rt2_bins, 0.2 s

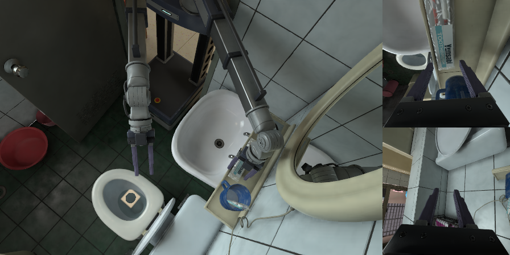R 771 477 1081, 62 56 -54, -67 74 0, 35. L 547 748 980, 25 4 -97, -2 100 3, 63. Camera 836 606 1798, -37 -13 -92, -58 81 12

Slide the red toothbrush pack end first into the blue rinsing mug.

0 128 128 128 128 128 128 144 129 129 125 128 146 130 55
